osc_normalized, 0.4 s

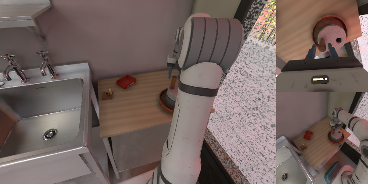R 508 -262 993, 1 1 -100, -47 -88 -1, 42. Base. Camera 3 124 1409, 71 -24 -66, -31 -95 0

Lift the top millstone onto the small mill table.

[-0.006, 0.006, -0.093, -0.002, 0.020, -0.115, 0.24, 0.000, 0.000, 0.000]
